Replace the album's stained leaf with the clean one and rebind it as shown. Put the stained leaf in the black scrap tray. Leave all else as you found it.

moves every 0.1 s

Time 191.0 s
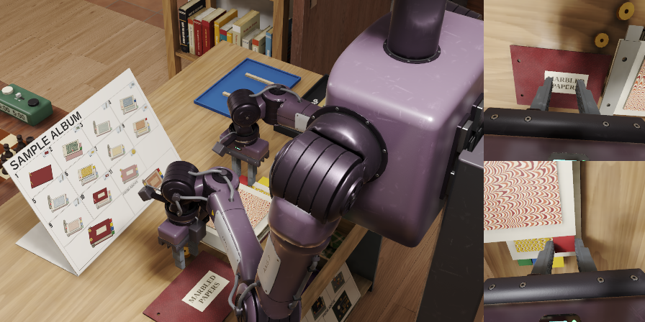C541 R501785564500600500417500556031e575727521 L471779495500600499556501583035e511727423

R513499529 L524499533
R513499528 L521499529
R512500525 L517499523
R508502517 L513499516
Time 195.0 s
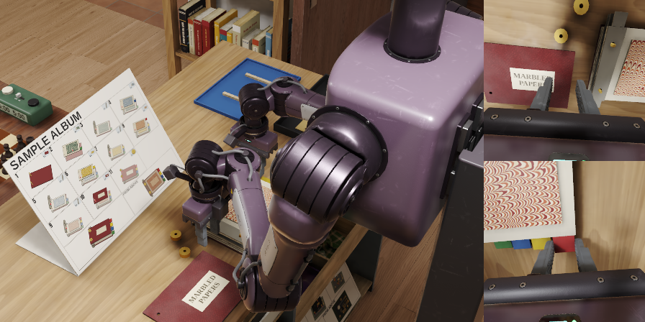C541 R506792578500600499417501556031e576725530 L481779509500600499556500583035e512726434

R500501499
R500501499
R500501498
R500502498
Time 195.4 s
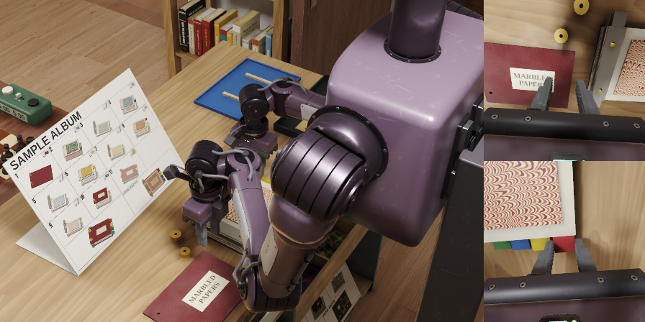C541 R506792578500600499417501555031e576725531 L481779509500600499556500583035e512726434

R500502498
R501501499
hold
hold
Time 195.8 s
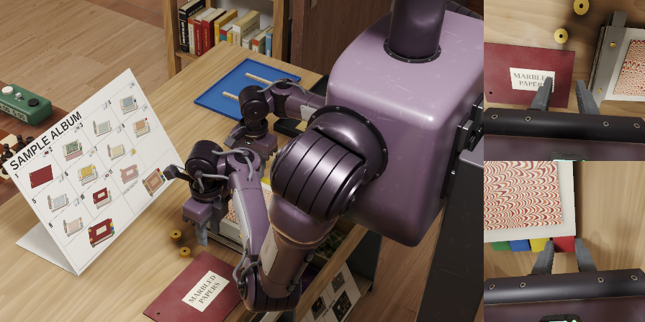C541 R506793577500600499417501555031e576725531 L481779509500600499556500583035e512726434

hold
R501499500
R502499500
R503499501502500500500
hold
R501499500
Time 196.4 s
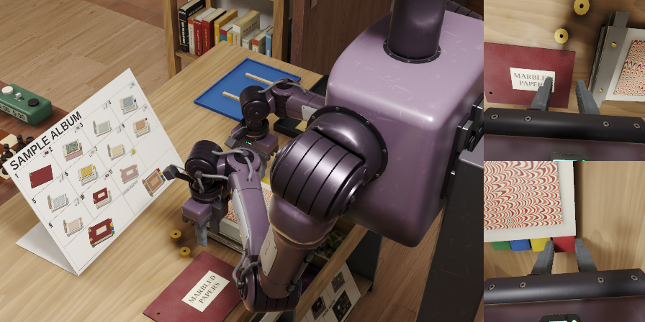C541 R506793578500600499417501556031e577725531 L481779509500600499556500583035e512726434

R500500499502500499500
R500500498
R499499497
R500499498
